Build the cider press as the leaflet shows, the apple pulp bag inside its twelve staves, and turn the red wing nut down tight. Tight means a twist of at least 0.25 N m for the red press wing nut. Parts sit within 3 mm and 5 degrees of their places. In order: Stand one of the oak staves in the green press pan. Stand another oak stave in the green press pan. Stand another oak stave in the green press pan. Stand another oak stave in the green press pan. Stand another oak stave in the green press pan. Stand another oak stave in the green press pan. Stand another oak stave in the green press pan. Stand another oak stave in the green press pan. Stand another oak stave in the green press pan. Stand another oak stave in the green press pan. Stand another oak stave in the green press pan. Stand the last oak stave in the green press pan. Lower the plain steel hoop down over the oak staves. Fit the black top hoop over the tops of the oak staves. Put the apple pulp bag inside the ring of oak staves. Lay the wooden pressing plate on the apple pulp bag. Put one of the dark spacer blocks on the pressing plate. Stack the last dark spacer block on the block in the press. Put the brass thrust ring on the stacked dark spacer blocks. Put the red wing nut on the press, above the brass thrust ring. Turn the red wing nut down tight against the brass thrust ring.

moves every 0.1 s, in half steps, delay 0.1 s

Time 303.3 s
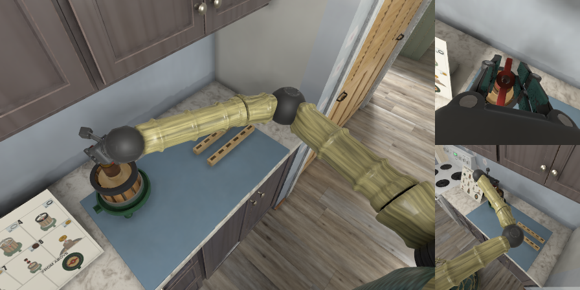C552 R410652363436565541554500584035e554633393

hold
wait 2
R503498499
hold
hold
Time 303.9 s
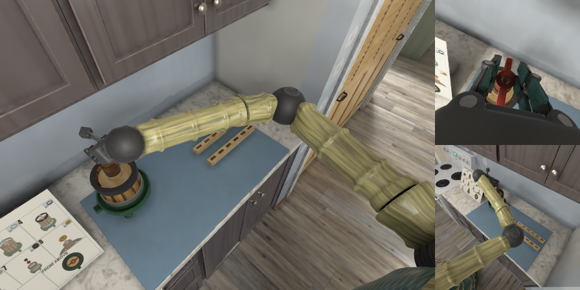C552 R411652363436565541554500584035e554633393

hold
hold
R499498502
R497498505499500497500
R496498507500500496500
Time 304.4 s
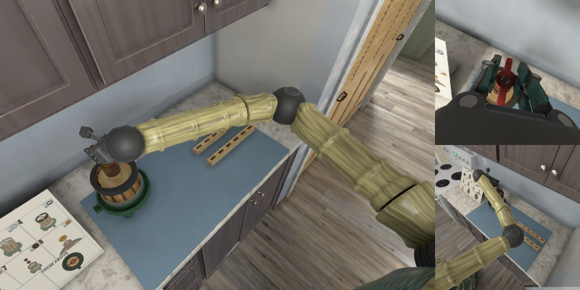C552 R411652363436565541554500584035e555633393

R495498504
R497500501
R501502498
R503504499
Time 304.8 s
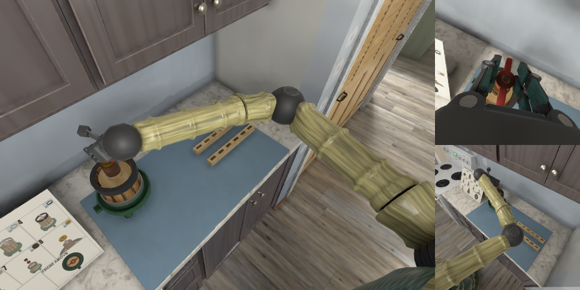C552 R410652364437566541554499584035e554632393

R500506500
R498506499
R501504498
R501502498500506500500
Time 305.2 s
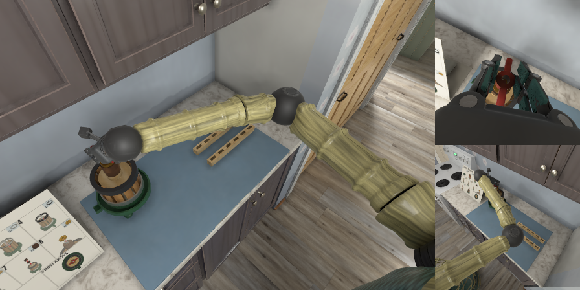C552 R410654364437566541554499584035e554633393

R503500499500512500500
R501498498500522500500
R503496499500532500500
R502496497501536498500
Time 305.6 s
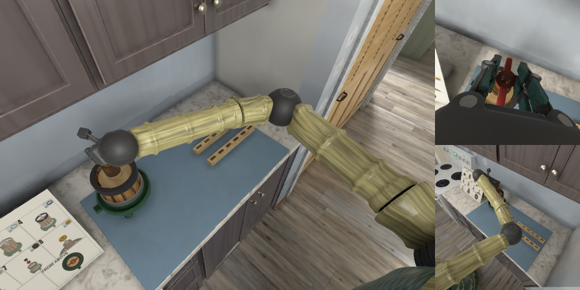C552 R410654365442566548564500577035e551633391

R502496497501538498500
R504496498501538498500
R504494498501538498500
R504494498501538498500
